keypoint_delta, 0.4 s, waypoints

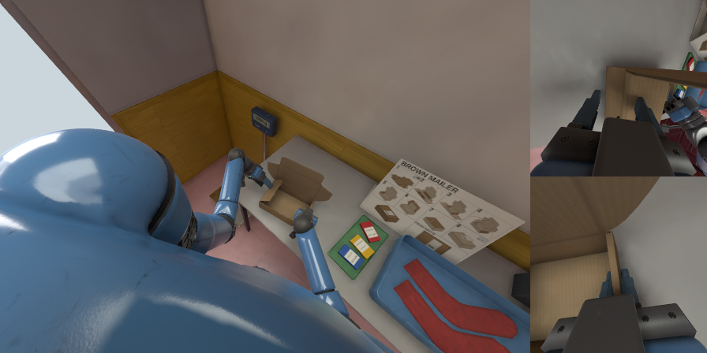R 210 829 348, 30 79 53, 86 2 -52, 13. L 3 765 483, 57 81 -14, 65 -55 -53, 63. Base. Camera 857, 0 82 57, 100 0 0

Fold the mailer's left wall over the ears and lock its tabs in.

R497503500510499499499498505 L541513450476539561466496564 B500500500
